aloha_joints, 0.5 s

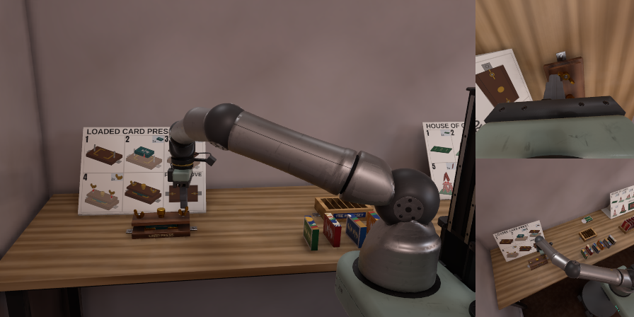R joints 23 71 -59 66 -122 -72 -72, 460 -511 835, 0 0 -100, 13 99 0, 0. Torso joints 494. Base. Camera 451 680 1334, -12 -95 -28, -99 13 1
[0.410, 1.239, -1.036, 1.146, -2.121, -1.264, -1.248, 0.00, 0.494, 0.000, 0.000, 0.000]

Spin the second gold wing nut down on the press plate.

[0.303, 1.182, -1.018, 1.297, -2.134, -1.201, -1.369, 0.00, 0.494, 0.000, 0.000, 0.000]
